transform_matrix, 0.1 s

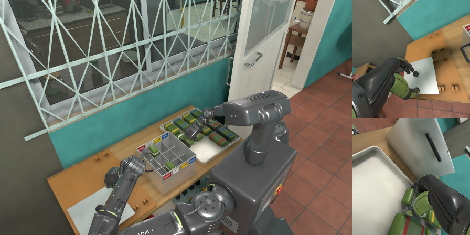R 520 -260 26, 27 -3 -96, 10 99 0, 36, tips 15 12 125, 15 81 125, 6 43 74, -10 40 66, -21 39 59. L 432 282 218, 1 0 -100, -96 -28 -2, 50, tips 15 -14 124, 24 -79 125, 7 -79 125, -10 -40 66, -22 -39 60. Base. Camera -184 574 1089, 55 -56 -62, -72 -70 -1
right matrix: -0.958 0.102 0.267 0.520 0.098 0.995 -0.030 -0.260 -0.268 -0.002 -0.963 0.026; gripper: 0.036; thumb: 0.015 0.012 0.125; index: 0.015 0.081 0.125; middle: 0.006 0.043 0.074; ring: -0.010 0.040 0.066; little: -0.021 0.039 0.059
left matrix: 0.282 -0.959 0.015 0.432 -0.959 -0.282 0.004 0.282 0.000 -0.015 -1.000 0.218; gripper: 0.050; thumb: 0.015 -0.014 0.124; index: 0.024 -0.079 0.125; middle: 0.007 -0.079 0.125; ring: -0.010 -0.040 0.066; little: -0.022 -0.039 0.060
base: 0.000 0.000 0.000

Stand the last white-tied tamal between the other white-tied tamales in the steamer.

right matrix: -0.958 0.102 0.267 0.520 0.098 0.995 -0.030 -0.260 -0.268 -0.003 -0.963 0.027; gripper: 0.019; thumb: 0.015 0.020 0.124; index: 0.016 0.073 0.125; middle: 0.006 0.043 0.072; ring: -0.010 0.040 0.064; little: -0.021 0.039 0.057
left matrix: 0.282 -0.959 0.015 0.432 -0.959 -0.282 0.003 0.282 0.002 -0.016 -1.000 0.218; little: -0.021 -0.039 0.059
